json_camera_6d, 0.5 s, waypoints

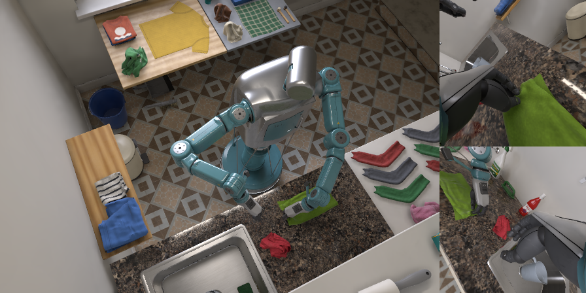R 137 281 1450, -2 40 92, 73 64 -26, 36, tips 15 21 125, 21 72 125, 4 73 125. L 340 324 1619, 3 38 92, 90 -41 14, 6, tips 14 -39 123, 21 -58 125, 4 -63 125. Base. Camera 2539, 3 -40 -92
{"right": {"position": [0.137, 0.281, 1.450], "rotation": [0.684, -0.662, 0.305, 0.729, 0.635, -0.256], "gripper": 0.036, "thumb": [0.015, 0.021, 0.125], "index": [0.021, 0.072, 0.125], "middle": [0.004, 0.073, 0.125]}, "left": {"position": [0.340, 0.324, 1.619], "rotation": [-0.428, -0.832, 0.353, 0.903, -0.405, 0.141], "gripper": 0.006, "thumb": [0.014, -0.039, 0.123], "index": [0.021, -0.058, 0.125], "middle": [0.004, -0.063, 0.125]}, "base": [0.000, 0.000, 0.000]}

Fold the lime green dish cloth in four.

{"right": {"position": [0.137, 0.281, 1.450], "rotation": [0.684, -0.662, 0.305, 0.729, 0.635, -0.256], "gripper": 0.036, "thumb": [0.015, 0.021, 0.125], "index": [0.021, 0.072, 0.126], "middle": [0.004, 0.073, 0.125]}, "left": {"position": [0.334, 0.326, 1.613], "rotation": [-0.428, -0.832, 0.353, 0.903, -0.405, 0.142], "gripper": 0.046, "thumb": [0.015, -0.016, 0.124], "index": [0.021, -0.077, 0.125], "middle": [0.004, -0.077, 0.125]}, "base": [0.000, 0.000, 0.000]}
